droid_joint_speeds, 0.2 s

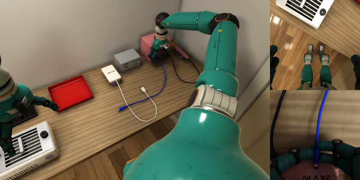R joints 37 102 -39 75 -71 70 103, 398 -640 813, -2 1 -100, 43 90 0, 5, tips 0 -10 130, 12 11 130, -12 13 131. L joints 118 46 -57 100 -75 108 -6, 438 40 1060, 0 0 -100, 0 -100 0, 126, tips 0 75 145, 12 -74 147, -12 -74 147. Torso joints 412. Base. Camera 78 97 1503, 35 -54 -77, -84 -54 0

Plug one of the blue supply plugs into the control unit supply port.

[0.11, -0.11, 0.02, -0.14, -0.11, 0.11, -0.01, 1.00, 0.000, 0.000, 0.000, 0.000, 0.000, 0.000, 0.000, 0.000, 0.000, 0.00, 0.00, 0.00, 0.00, 0.00, 0.00, 0.00, 0.00, 0.000, 0.000, 0.000, 0.000, 0.000, 0.000, 0.000, 0.000, 0.000, 0.000, 0.000, 0.000, 0.00]
